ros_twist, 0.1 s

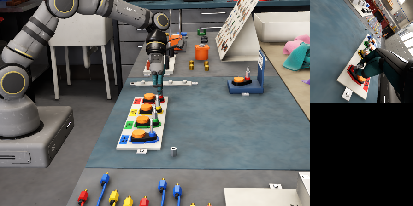R 475 134 43, 1 1 -100, -6 -100 -1, 3, tips 15 28 104, 15 49 105, 6 38 53. Base. Camera 574 -1055 469, -9 93 -37, 100 8 -4

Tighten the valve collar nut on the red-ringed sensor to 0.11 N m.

twist: {linear: {x: 0.000, y: 0.006, z: -0.002}, angular: {x: -0.02, y: -0.02, z: -1.21}}
gripper: {position: 0.000}
thumb: {thumb_x: 0.000, thumb_y: 0.000, thumb_z: 0.000}
index: {index_x: 0.000, index_y: 0.000, index_z: 0.000}
middle: {middle_x: 0.000, middle_y: 0.000, middle_z: 0.000}
cmd_vel: {linear: {x: 0.000, y: 0.000}, angular: {z: 0.00}}
